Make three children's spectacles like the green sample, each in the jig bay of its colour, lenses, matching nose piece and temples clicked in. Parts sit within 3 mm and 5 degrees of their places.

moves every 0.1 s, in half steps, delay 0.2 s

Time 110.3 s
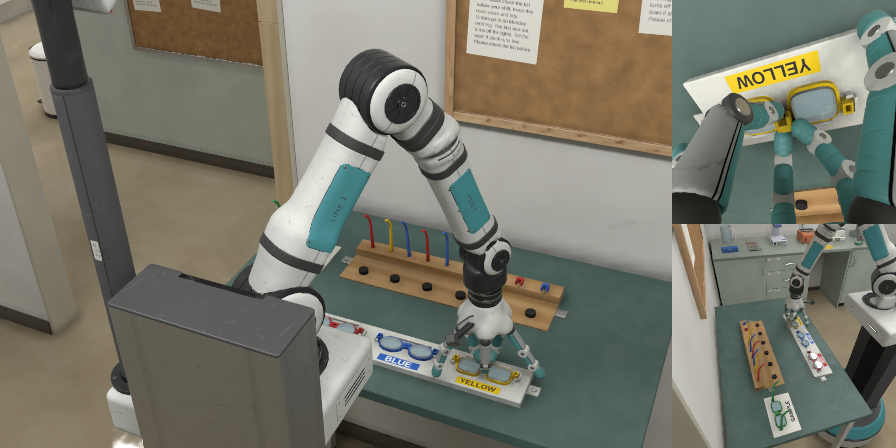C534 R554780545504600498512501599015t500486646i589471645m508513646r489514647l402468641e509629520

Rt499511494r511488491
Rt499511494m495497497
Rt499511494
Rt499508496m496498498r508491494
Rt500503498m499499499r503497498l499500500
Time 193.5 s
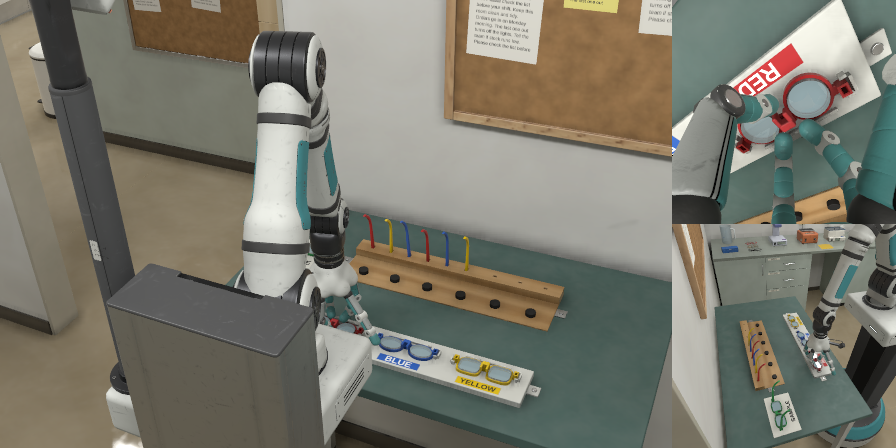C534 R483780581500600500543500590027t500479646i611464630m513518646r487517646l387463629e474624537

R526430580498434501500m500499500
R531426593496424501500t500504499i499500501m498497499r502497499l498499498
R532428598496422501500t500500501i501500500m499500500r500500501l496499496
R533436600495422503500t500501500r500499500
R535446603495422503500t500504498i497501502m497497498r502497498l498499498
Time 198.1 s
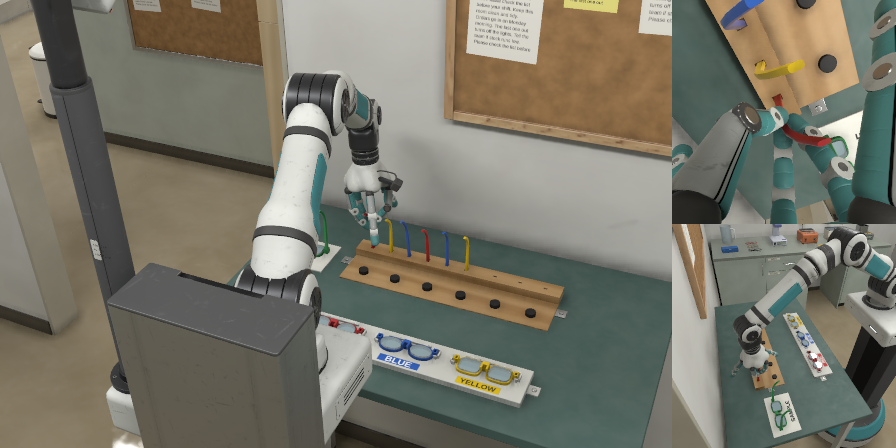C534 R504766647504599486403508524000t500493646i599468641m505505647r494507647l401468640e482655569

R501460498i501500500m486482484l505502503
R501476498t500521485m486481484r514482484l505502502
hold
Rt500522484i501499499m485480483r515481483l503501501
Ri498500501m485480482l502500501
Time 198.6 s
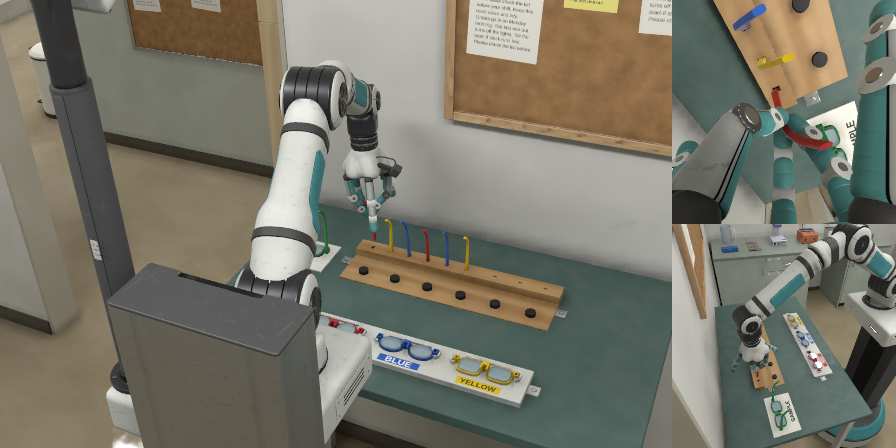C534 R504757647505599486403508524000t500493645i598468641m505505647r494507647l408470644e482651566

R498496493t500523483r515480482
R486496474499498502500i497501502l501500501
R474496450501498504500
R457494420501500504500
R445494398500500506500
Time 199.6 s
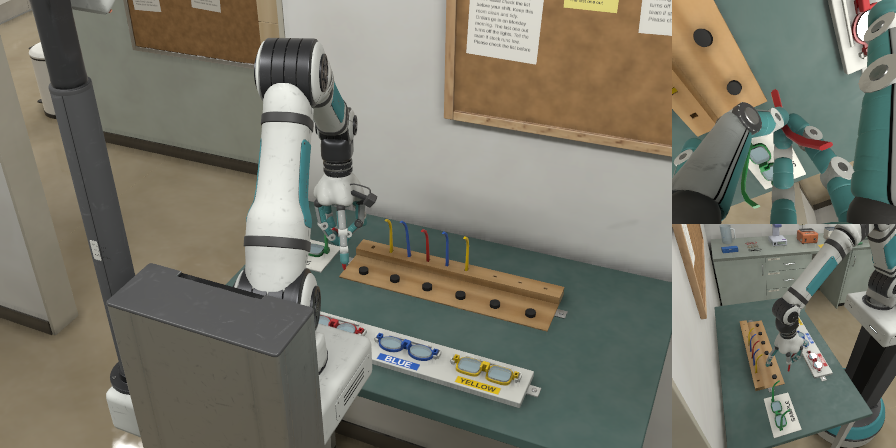C534 R484756613497599486403501523000t500493645i595469643m505505647r494507647l411471645e474629544

R443496398498498508500
R460502425
R477508454499500504500
R491506479
R498502493
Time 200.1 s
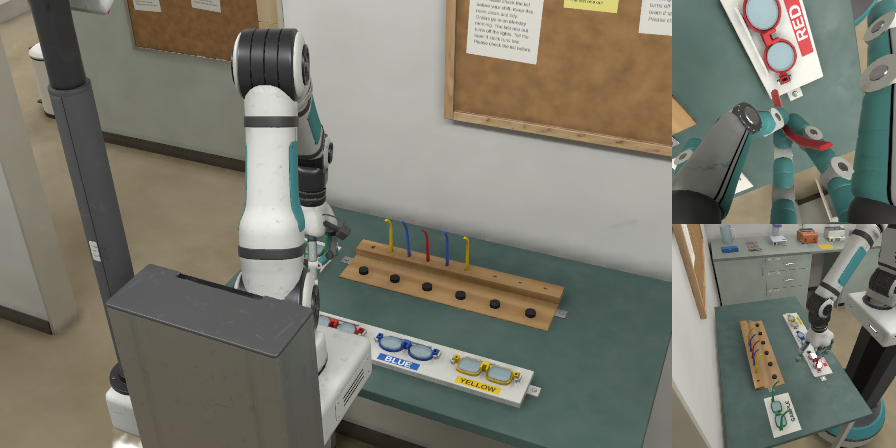C534 R471757590493599486402496522000t500493645i595469643m505505647r494507647l411471645e469620530

hold
hold
R503502490499504502500
R502506484501506504500t499522483m485479481r516480482
R501508488501504502500
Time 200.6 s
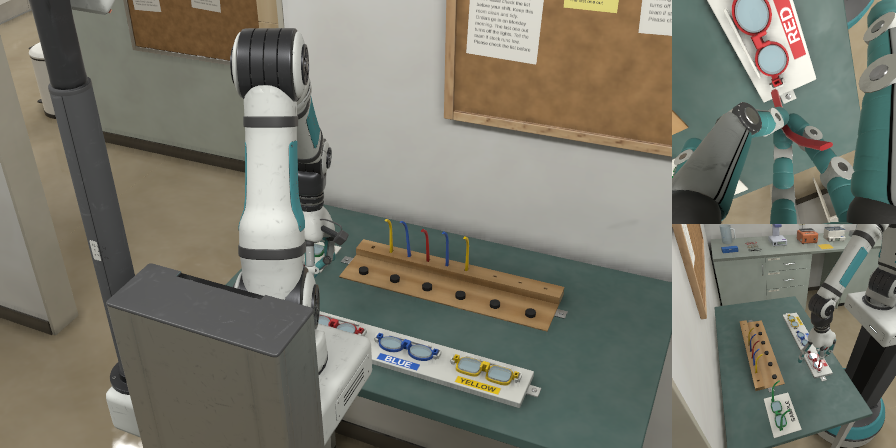C534 R471757589492599486403495522000t500493645i595469643m505505647r494507647l411471645e469620530

R502510494
R499510496
R501508496
R501508496
R501510498
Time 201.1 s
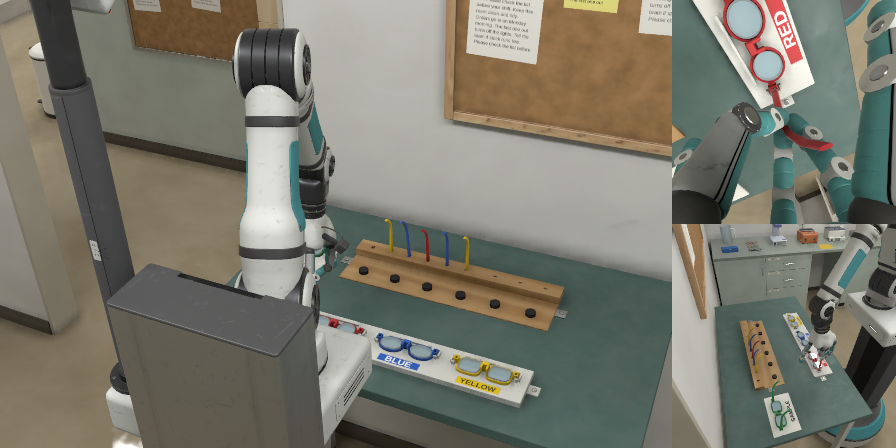C534 R471760587490599486403494525000t500493645i595469643m505505647r494507647l411471645e470621530

hold
Rt499522484
R501502496
hold
R501500496
R501492498
R502482501
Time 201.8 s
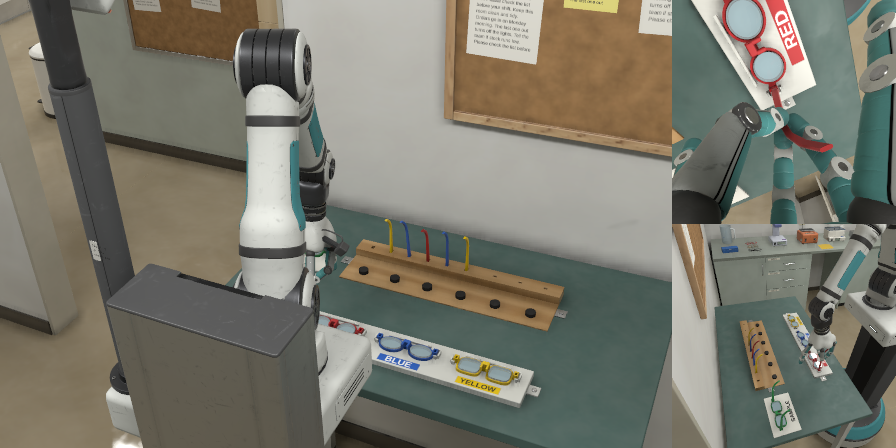C534 R471762587490599486403494525000t500494645i595469643m506505647r494507647l411471645e470621531

R505476505
R508478508
R507486506t499522484m484479481
hold
hold
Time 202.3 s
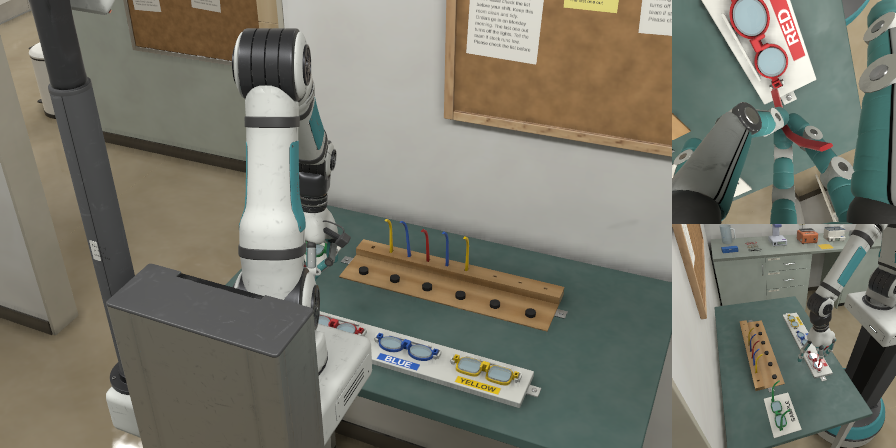C534 R472757589490599486403494525000t500493645i595469643m506505647r494507647l411471645e470620529

R501498498
R501498496t499522484
R497502489502502501500t499522484
R494508484505504503500t499522484
R497510487t499522484
R500510494t499522484
R501510498t499522484
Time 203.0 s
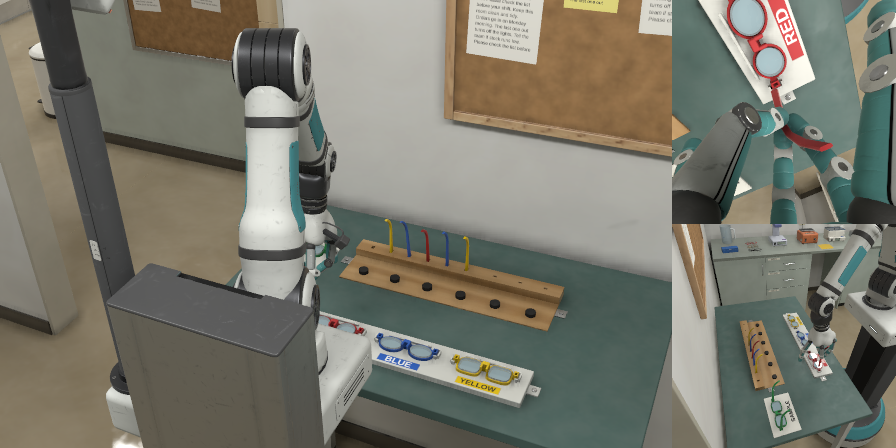C534 R471758587488599488404492526000t500493645i595469643m505505647r494507647l411471645e470620528

R501508498t499522484
R501508498t499522484r516480481
R501508498t499522484
Rt499522484
R501500496t498522484
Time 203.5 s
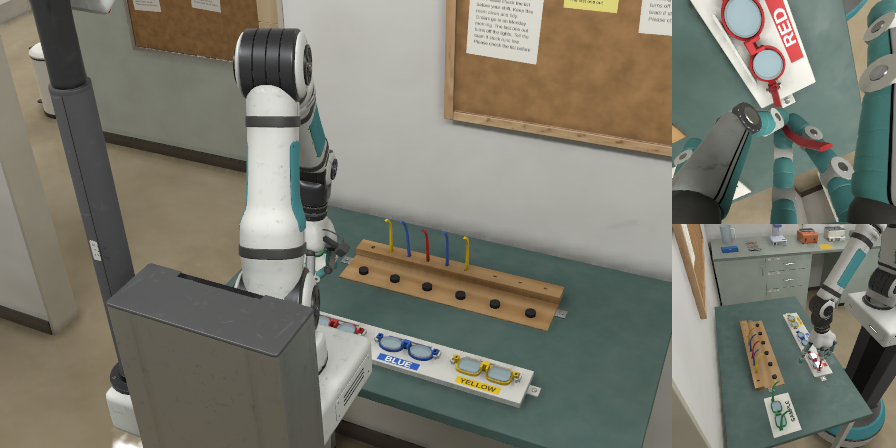C534 R471761587488599488404492526000t500493645i595469643m505505647r494507647l411471645e470621531

Rt498522484
Rt498522484
R501500498t498522484
R501506498500496500500t498522484
R501514498501494498500t498522485
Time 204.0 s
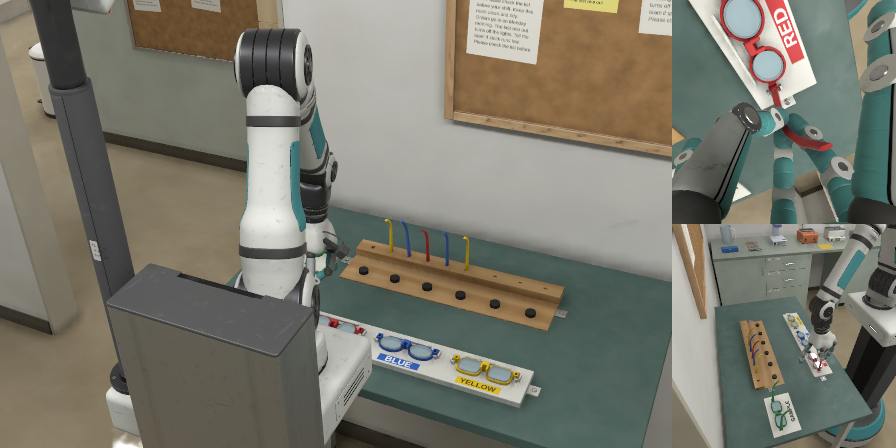C534 R471762587488599488404492526000t500493645i595469643m505505647r494507647l411471645e470621531

R501516498t498521485
R501514498t498521485r515480482
R501514496t498522484
R501512496t500523482m484480482r514481483
R501502496t500522484m481484483r515479482
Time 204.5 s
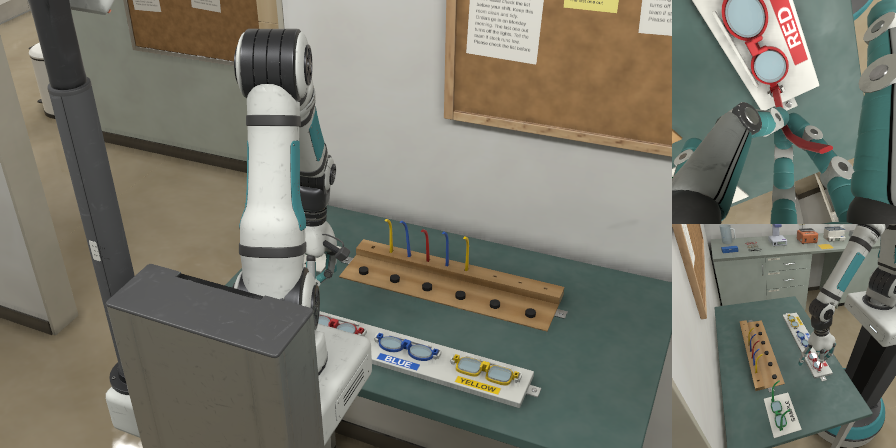C534 R471764588490599489403492524000t500495645i595469643m507502647r495508647l411471645e470622533

R501492496t500520485m482486484r514477481
R501492496
Rt500515489m484489487r511480485l501501500
R501496496t500513491m485491489r510482487
hold
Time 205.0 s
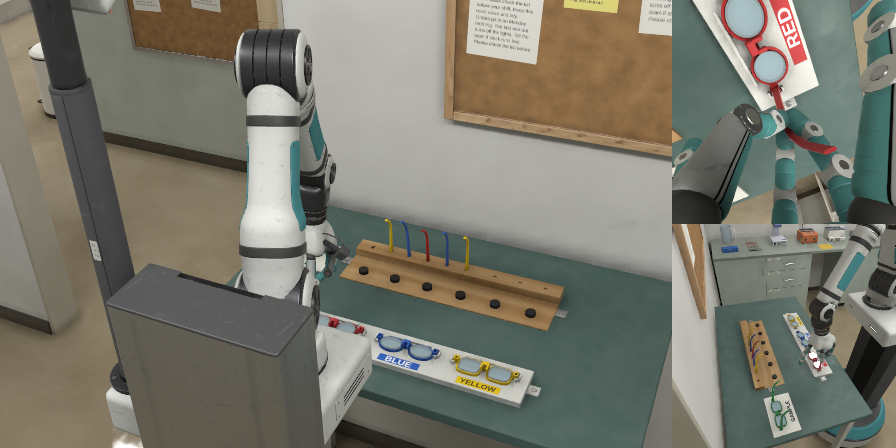C534 R471763588489599488403492524000t500495644i595469643m509500646r495509647l412471646e470621532

R501496498498500499500
R501494498
R501492498
hold
hold
hold
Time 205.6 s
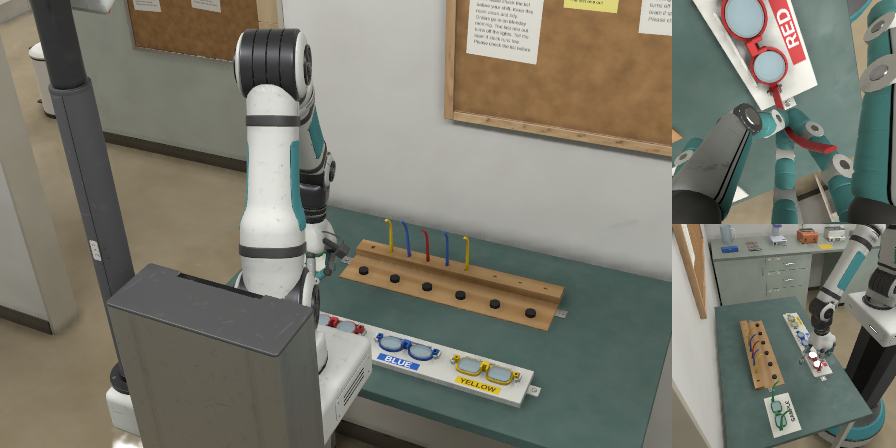C534 R471762588490599487403493524000t500495644i595469643m509500646r495509647l412472645e470621531

R501502496
R501504496t500510494m489491492r508485490
Rt500503498m496497498r503495497
R501500498t500499500m500501500r500501500
hold
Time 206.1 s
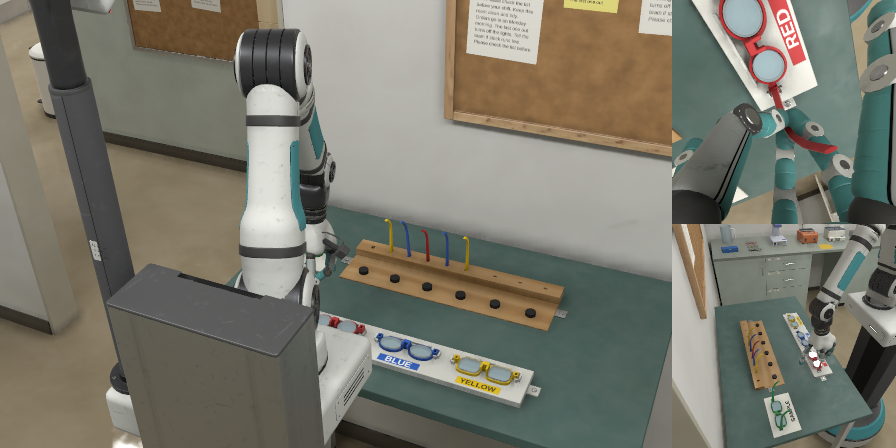C534 R471763588490599487403493524001t500495645i595469643m510501647r495509647l412472645e470621532

Rm500501499r500500499
Rt500499499r500500499
Rt500497500m501502499r498501499
Rt500492501i506498496m502508500r496504499l492497496
Rt500490502i509497494m501511500r494506499l487495493
Ri509497493m500510501r496504500l487496492
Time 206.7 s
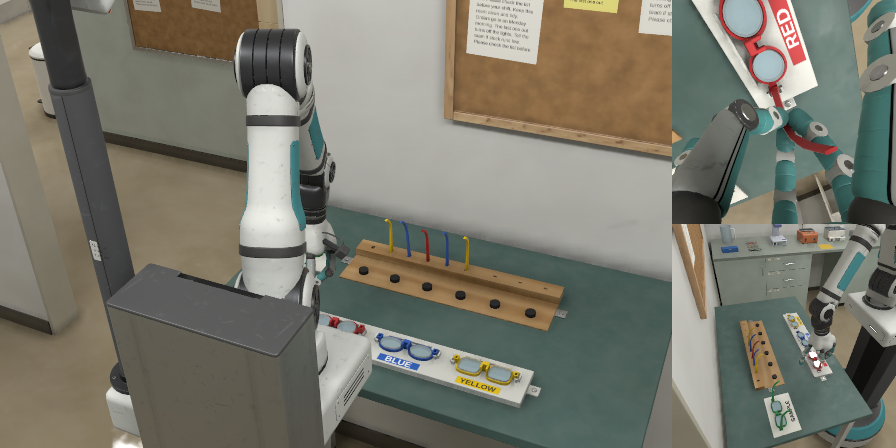C534 R471763588490599487403493524008t500490645i596468642m512504646r493512647l410471645e470622532

Rt500495501i508498494r498501500l487496491
Rm499504500l488496491
Ri505498496l490497492
Ri504499497l494498495
Ri504499496l497499497
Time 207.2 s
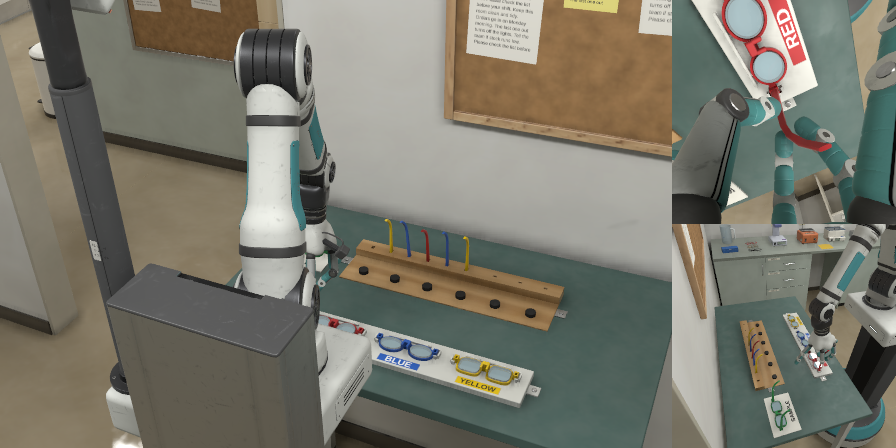C534 R471763588490599487403493524021t500482646i606466635m511514646r489515646l392465633e470622532

Ri504499496
hold
R502496501
R502488515
R505476535
R514456557501500498500
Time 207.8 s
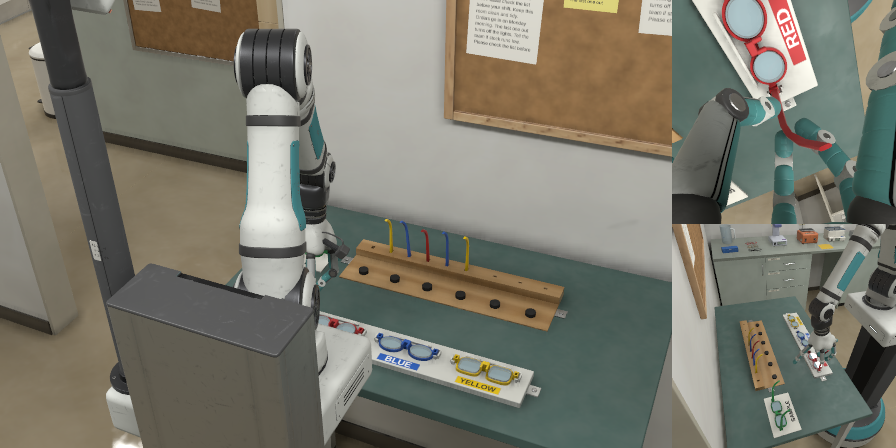C534 R471762588490599487403493524021t500482646i608465634m511515646r489515646l388464629e470622532

R523442575501500496500
R546452583502500494500
R566472584502502494500
R579486583501502496500
R581490584503500495500
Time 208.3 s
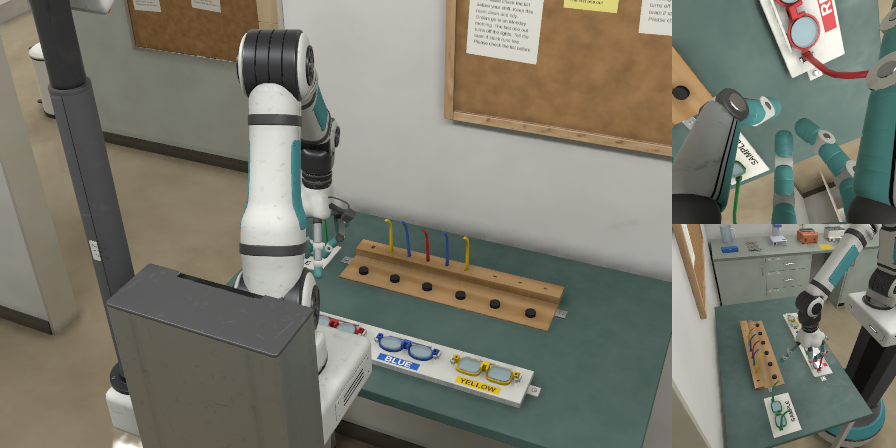C534 R479751608493599488403496524021t500482646i608465634m511515646r489515646l388464629e473625539

R581492582503500495500
R581490582502500494500
R581490582502500492500
R578496579
R567516568503502495500
